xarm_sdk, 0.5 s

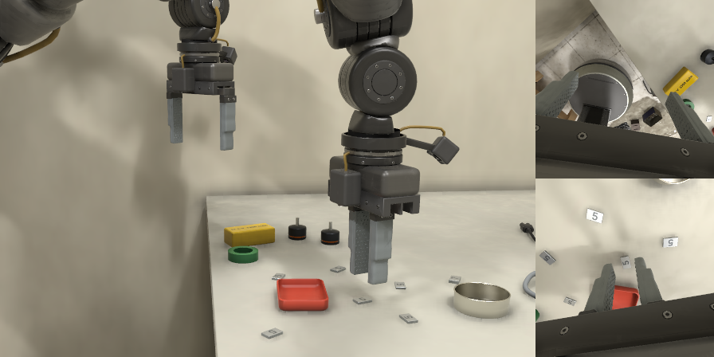R 422 -482 840, 0 0 -100, -38 -92 0, 26. L 519 -92 943, 0 0 -100, 0 -100 0, 110. Camera -164 -861 1071, 73 66 -18, 67 -74 1
right.set_servo_cartesian([421.8, -481.9, 839.6, -179.9, 0.2, -22.5])
right.set_gripper_position(203)
left.set_servo_cartesian([519.4, -92.0, 942.6, -180.0, 0.0, 0.0])
left.set_gripper_position(850)

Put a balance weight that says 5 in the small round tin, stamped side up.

right.set_servo_cartesian([422.8, -481.5, 810.9, -180.1, -0.2, -21.1])
left.set_servo_cartesian([519.3, -92.0, 942.6, -180.0, 0.0, 0.0])
